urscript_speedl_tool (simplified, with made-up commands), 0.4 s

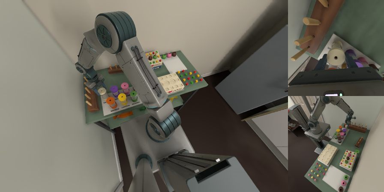R -317 616 384, 7 99 -12, 52 6 85, 57. Base. Camera 733, 0 88 48, 100 0 0

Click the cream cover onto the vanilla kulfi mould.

speedl(in_tool([-0.009, -0.003, 0.020, -0.16, 0.27, -0.02]), a=5)
rq_move(146)
set_base([0.000, 0.000, 0.000])
